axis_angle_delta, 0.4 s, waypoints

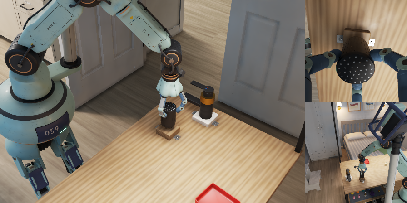R 371 335 125, 0 0 -100, 96 -28 0, 51, tips 0 -34 146, 28 16 146, -28 19 146. Base. Camera 1133 -479 1084, -56 53 -64, 69 72 0

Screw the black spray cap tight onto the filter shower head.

position: -0.1 -0.1 0.1; rotation: -0.02 0.00 -1.00 50.5; gripper: 3.6; thumb: 0.0 3.0 -1.3; index: -3.8 -1.9 -2.3; middle: 3.5 -2.5 -2.3
base: 0.0 0.0 0.0
